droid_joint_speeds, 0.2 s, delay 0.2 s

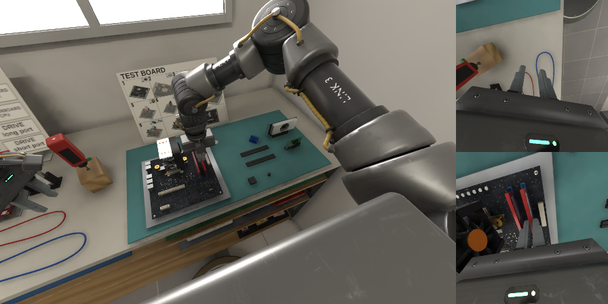R joints 107 3 -125 93 -55 16 -1, 524 -65 61, 0 1 -100, 1 -100 -1, 5. L joints 131 47 -127 126 -70 19 52, 428 331 188, 0 0 -100, -93 37 0, 27. Torso joints 730. Base. Head -20 51. Camera 120 -26 571, 60 -22 -77, -35 -94 0

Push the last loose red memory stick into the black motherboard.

[-0.01, 0.00, 0.00, -0.02, 0.00, 0.01, -0.01, 1.00, -0.01, -0.01, 0.00, -0.02, 0.00, 0.00, -0.01, 0.75, -0.001, 0.000, 0.000, 0.00, 0.00, 0.00]
